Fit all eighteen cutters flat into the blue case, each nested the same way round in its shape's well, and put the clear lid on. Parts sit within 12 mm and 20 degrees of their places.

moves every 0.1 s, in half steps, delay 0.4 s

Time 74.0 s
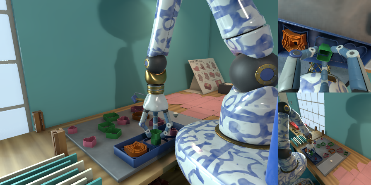C512 R512571401500600500590500544037t500474646i524514646m477513646e534436369

hold
hold
R500508500m509497497
R502516501
R501516503
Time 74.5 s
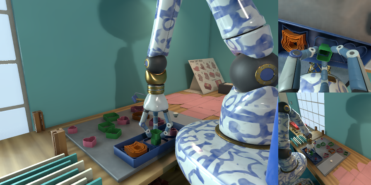C512 R512571401500600500590500544037t500474646i524514646m477513646e534437370

R500512500
R500512500
R500512500
R500510500
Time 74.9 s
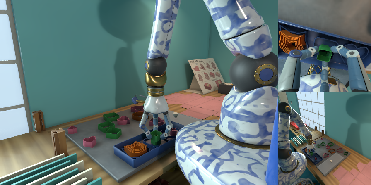C512 R512574402500600500590500543037t500474646i524514646m477514646e533437371

R500506500
hold
hold
R500500500
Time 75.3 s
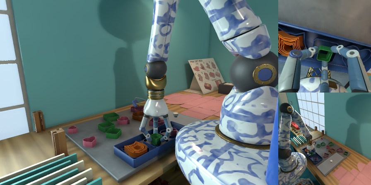C512 R512576402500600500590500543037t500474646i524514646m477514646e530439373

hold
Rt500504499i493496498m506498499
Rt500501499i498499499m502499499
Rt500499500i501500500m499500500
Rt500499500i501501500m499501500
Rt500498500i501501500m498501500
Rt500498500i501501500
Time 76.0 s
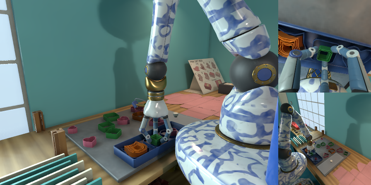C512 R512577402500600500590500543038t500474646i524514646m477514646e530439373

hold
Rt500498500m499501500
R500496500m498501500
R500476500t500498500i501500500
